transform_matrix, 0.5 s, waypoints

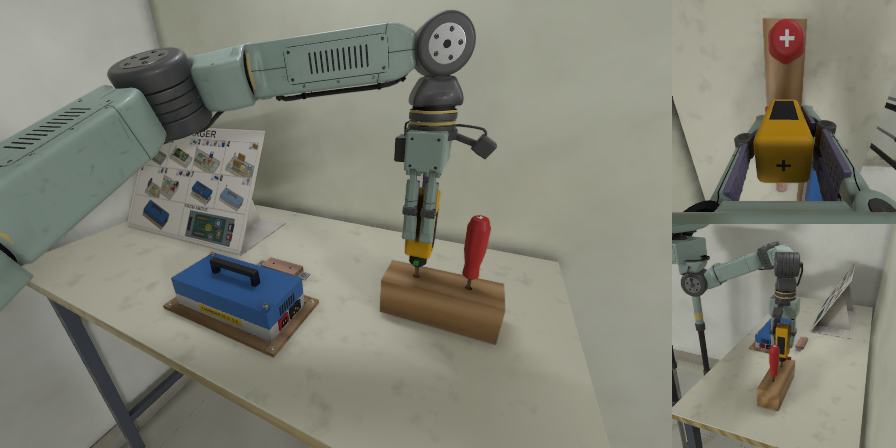R 723 -252 971, -1 0 -100, -100 -3 1, 42. Base. Camera 274 -333 1182, 80 42 -43, 46 -89 -3
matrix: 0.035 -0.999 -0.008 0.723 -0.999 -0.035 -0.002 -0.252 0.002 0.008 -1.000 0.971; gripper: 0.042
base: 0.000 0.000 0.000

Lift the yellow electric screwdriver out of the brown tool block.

matrix: 0.034 -0.999 -0.007 0.723 -0.999 -0.034 -0.004 -0.252 0.004 0.007 -1.000 0.984; gripper: 0.032
